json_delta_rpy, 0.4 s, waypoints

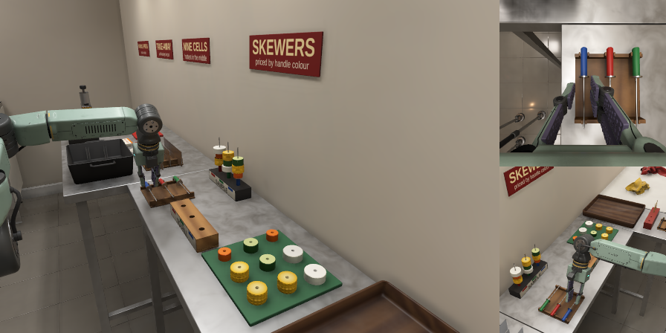R 611 456 68, 3 41 -91, 100 -6 0, 26. Camera 359 -573 489, 50 79 -35, 84 -54 0

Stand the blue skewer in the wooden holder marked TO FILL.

{"arm": {"position": {"x": 2.1, "y": -2.8, "z": -12.7}, "rotation": {"roll": 0.0, "pitch": 0.0, "yaw": 0.5}}}
